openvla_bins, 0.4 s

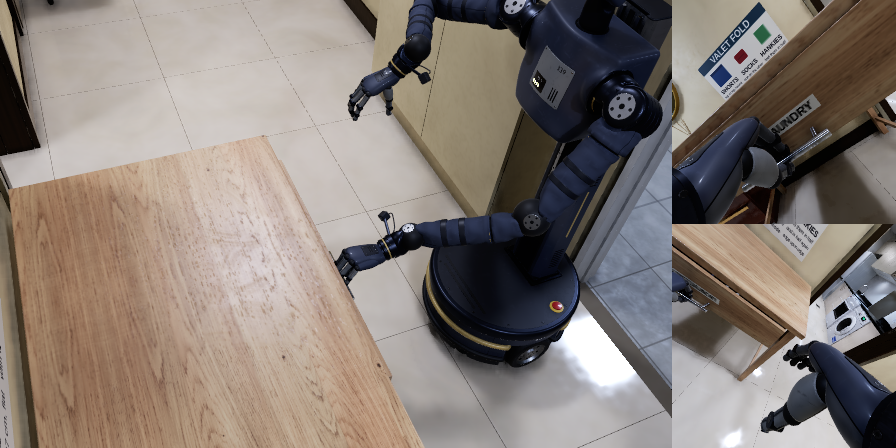R 102 -314 1856, -13 68 72, -93 16 -32, 90, tips 15 -6 125, 21 99 125, 4 99 125, -12 100 122, -27 98 106. L 5 138 1750, -58 69 43, 73 19 66, 0, tips 15 -37 124, 20 -50 124, 4 -48 125, -12 -52 122, -28 -51 109. Base. Camera 2046, 6 -67 -74

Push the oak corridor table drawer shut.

128 128 128 128 128 128 239 128 128 128 128 128 128 128 128 128 128 128 128 128 128 128 120 130 125 128 128 128 1 128 128 128 129 126 128 128 128 128 128 128 128 128 128 128 128 128 128
